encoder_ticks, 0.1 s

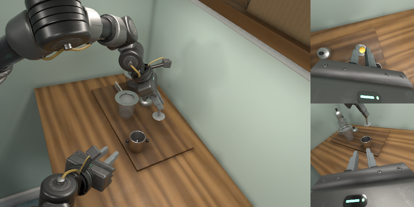R joints 76 8 -77 110 -34 -30 -90, 474 199 138, 27 89 -36, 96 -29 0, 24. L joints 130 -11 123 109 54 -3 0, 590 431 156, 53 6 -85, 11 -99 0, 17. Torso joints 648. Camera 587 -217 710, -2 76 -65, 98 13 13
2909,2144,1168,3296,1666,1711,1030,24,3526,1925,3446,3288,2664,2019,2052,17,648

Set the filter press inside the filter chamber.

2908,2144,1167,3296,1667,1711,1029,24,3569,1896,3450,3405,2707,2006,1920,8,648
